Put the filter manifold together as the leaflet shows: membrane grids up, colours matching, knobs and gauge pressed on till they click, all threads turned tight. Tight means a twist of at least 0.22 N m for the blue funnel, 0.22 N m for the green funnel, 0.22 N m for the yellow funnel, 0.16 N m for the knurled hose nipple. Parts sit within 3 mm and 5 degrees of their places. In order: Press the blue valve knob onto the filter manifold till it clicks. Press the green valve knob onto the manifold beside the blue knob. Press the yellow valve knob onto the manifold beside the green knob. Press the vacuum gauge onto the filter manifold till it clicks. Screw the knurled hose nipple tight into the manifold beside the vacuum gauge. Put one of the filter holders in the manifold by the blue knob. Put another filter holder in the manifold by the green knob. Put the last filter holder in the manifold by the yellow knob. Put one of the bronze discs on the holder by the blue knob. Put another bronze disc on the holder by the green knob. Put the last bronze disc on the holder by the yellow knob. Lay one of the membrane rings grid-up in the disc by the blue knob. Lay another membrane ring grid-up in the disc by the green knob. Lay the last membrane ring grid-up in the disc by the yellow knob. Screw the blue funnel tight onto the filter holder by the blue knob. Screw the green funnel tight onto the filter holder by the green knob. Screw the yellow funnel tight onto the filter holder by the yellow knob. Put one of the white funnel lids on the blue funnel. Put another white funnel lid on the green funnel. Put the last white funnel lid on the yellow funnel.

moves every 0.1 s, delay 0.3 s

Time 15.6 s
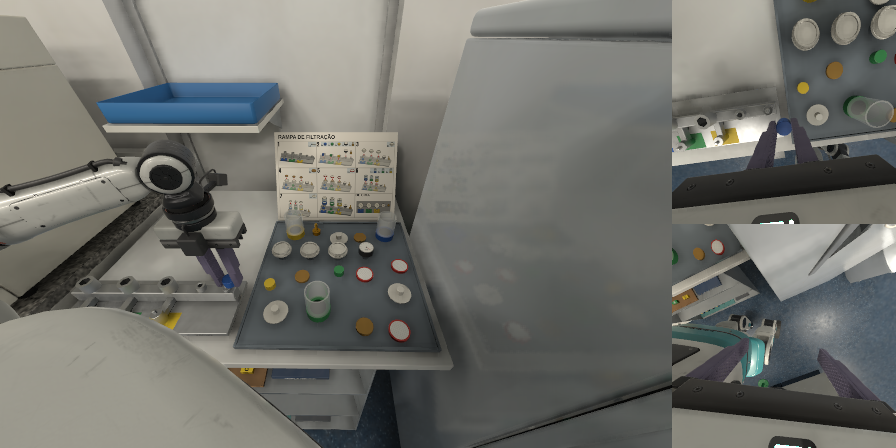C540 R560552216500600500585500447128e608505162 L438602323502600500600498500026e374546290 E531540

L444504495500493502500e492484452
L444503495500494502500e495483456
L445502495500494501500e499492462
L445503495500494501500e502502469
L446503495500494501500
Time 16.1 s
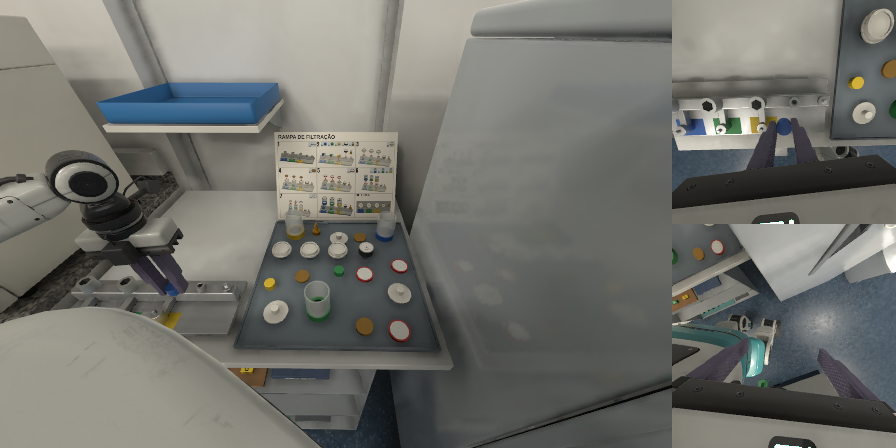C540 R560552216500600500585500447128e608505162 L405605320501600500599499512026e366547257 E531540

L446503494500494501500
L446503494500494501500
L446503494501494501500e503502488
L447504494500493501500
L449506495500493501500
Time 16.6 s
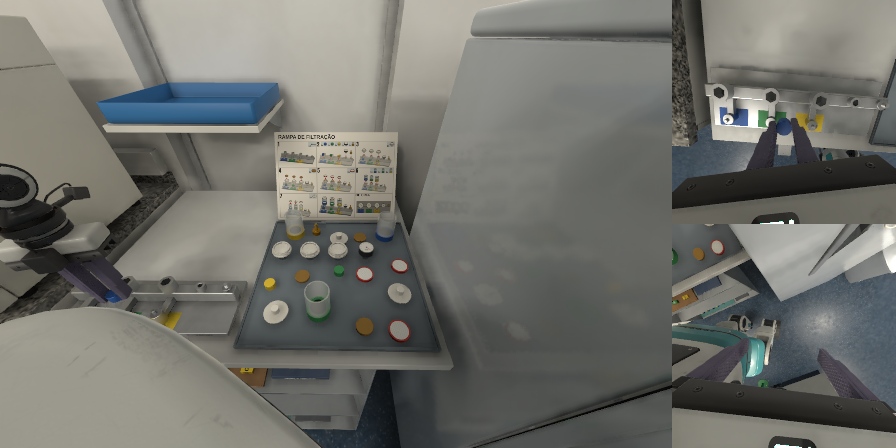C540 R560552216500600500585500447128e608505162 L379606318501600500597499523026e367547245 E531540

L459508496
L471509497500498501500
L485508499
L496506500
L500503501500500501500
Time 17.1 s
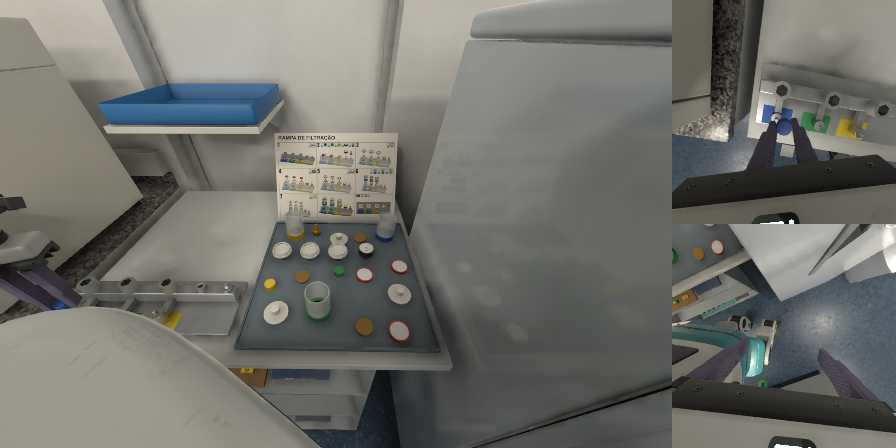C540 R560552216500600500585500447128e609505162 L353610315501600500595499532026e368548241 E531540

hold
hold
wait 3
L501503500
L501506500
L500507499
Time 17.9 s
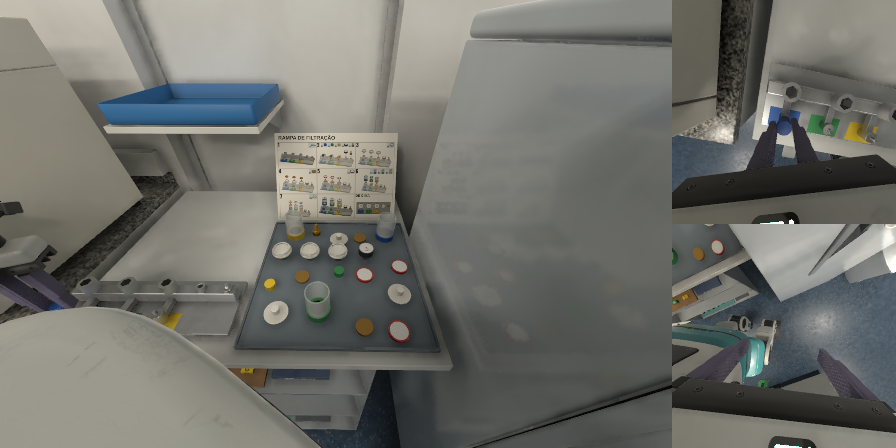C540 R560552216500600500585500447128e609505162 L351612315500600500594500533026e368548242 E531540

L500508499
L500508500
L500508500e501506498
hold
hold
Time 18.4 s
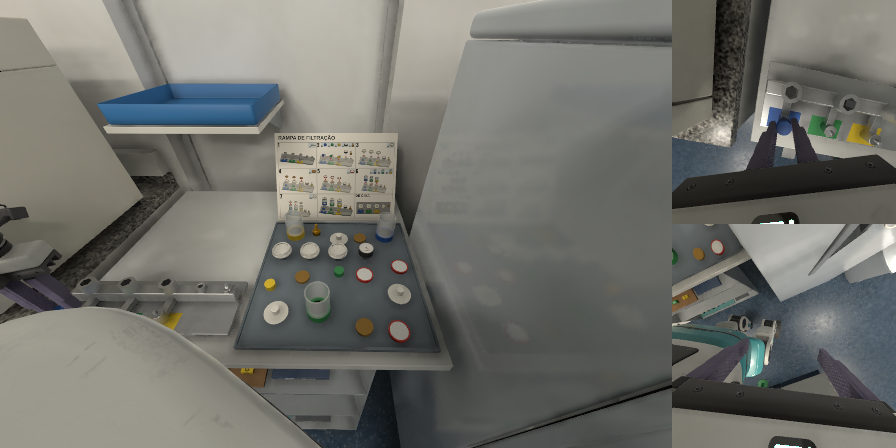C540 R560552216500600500585500447128e608505162 L351615315500600500594500533026e368548242 E531540

L500501500
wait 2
L500503500
L500505500
L500508500
L500510500
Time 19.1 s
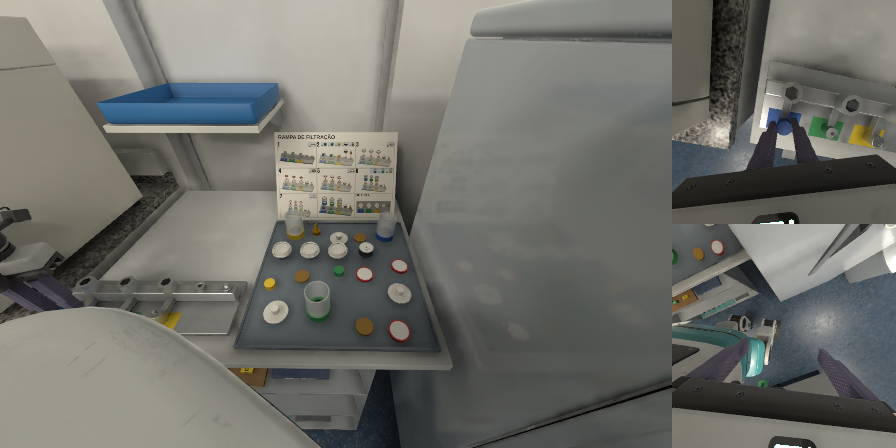C540 R560552216500600500585500447128e608505162 L351616315500600500594500533026e368549242 E531540

L500512500
L500514500
L501514500
L501513500
L501509499
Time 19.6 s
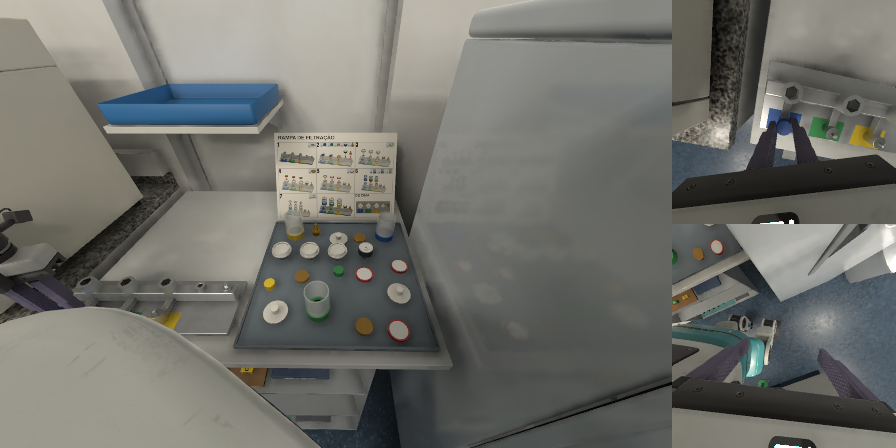C539 R560552216500600500585500447128e608505162 L350617315499600500594500533027e367550242 E531540

L501504499
L501500500
L501496500
hold
hold
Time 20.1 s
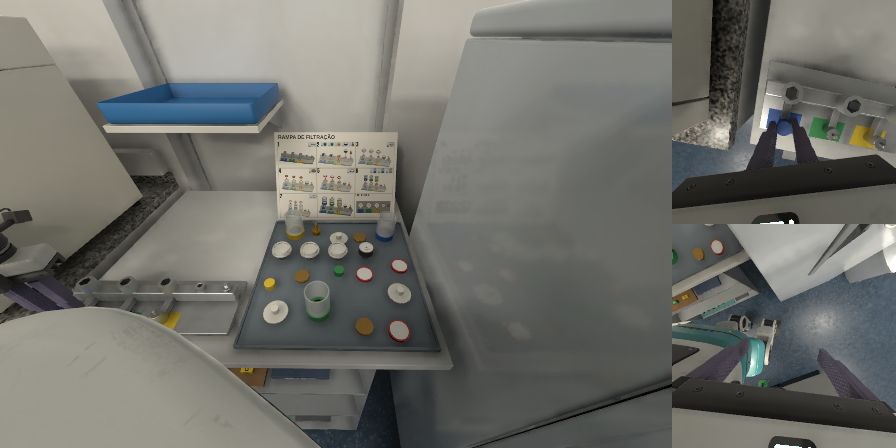C540 R560552216500600500585500447128e608505162 L351617315500600500594500533026e368549241 E531540

hold
L501498500
L501500500500500500512
hold
hold
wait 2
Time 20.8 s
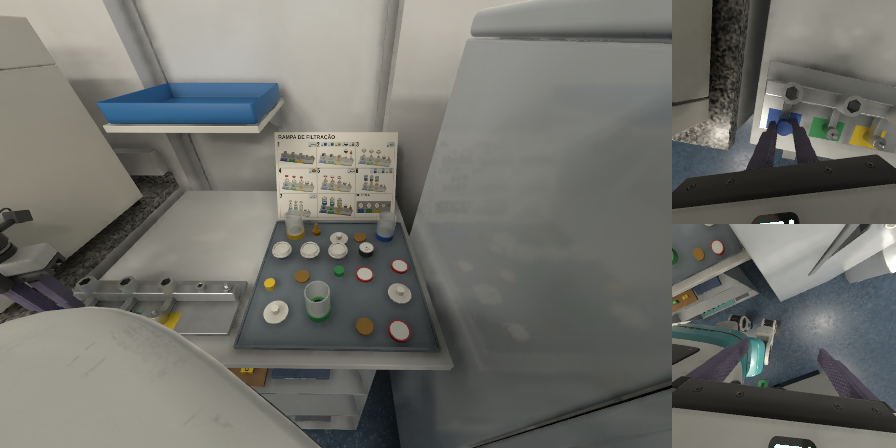C540 R560552216500600500585500447128e608505162 L351617315499600500594501533026e368549242 E531540

hold
L499499499
L499487499
L502475500
L514470503500501500503e499495501
L526472506500502500500e499497503
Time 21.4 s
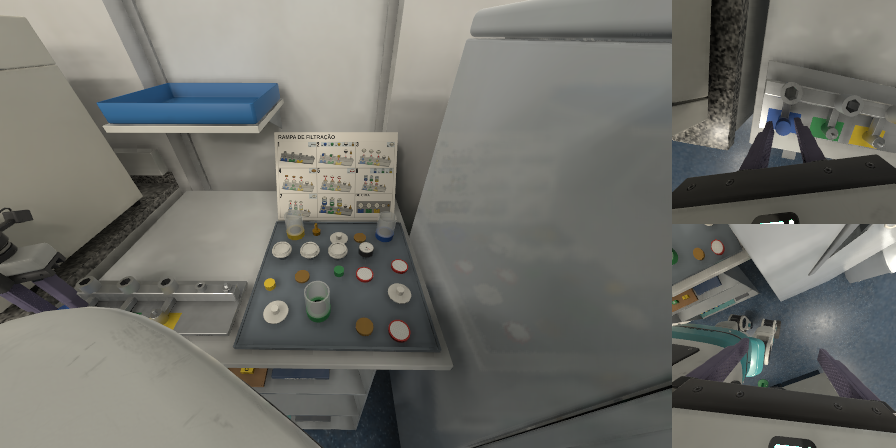C540 R560552216500600500585500447128e608505162 L351617315500600500594500533038e368549242 E531540

L539483510500504500500e499500505
L549495512500506499500
L553502512499506499500
L553503512499506499500
L553503512500506499500
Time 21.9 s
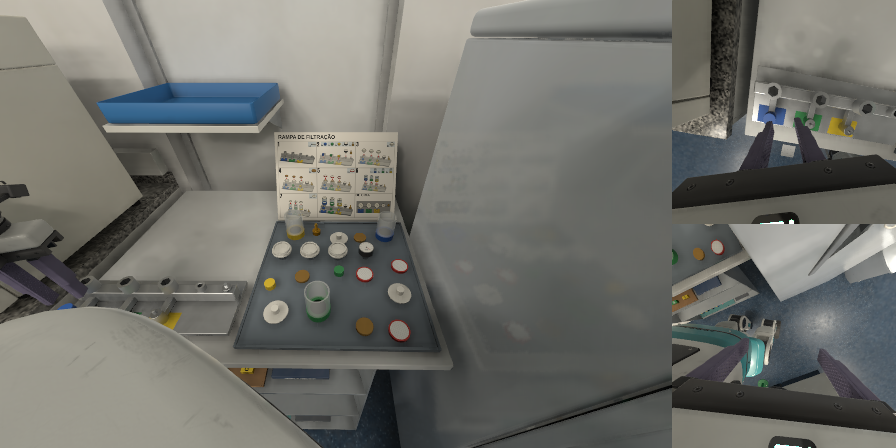C540 R560552216500600500585500447128e608505162 L361603317499600501595501530038e367547243 E531540

L553503512500506499500e498501526
L553504512500505499500e499502531
L553503513500505499500e500500535
L553503512500506499500
L553503512500506499500
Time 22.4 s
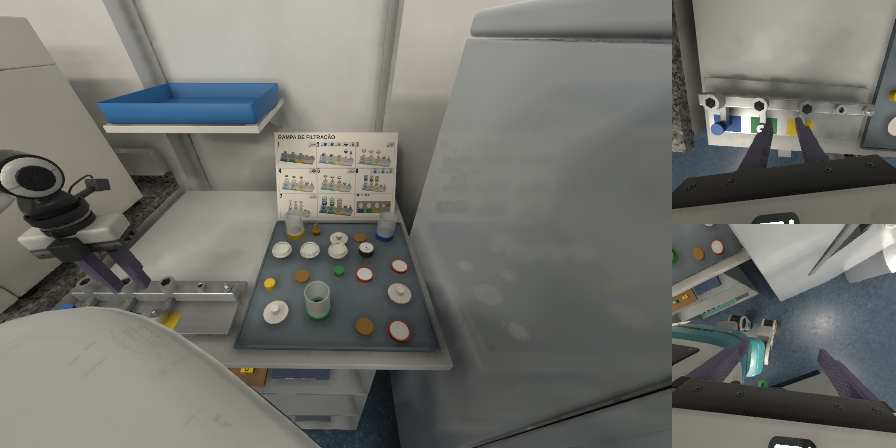C540 R560552216500600500585500447128e608505162 L390605323500600500598500519041e366546253 E531540

L552504512500506500500
L552503513501506500500
L553503512500505499500
L553503512500505499500
L553503513500506499500
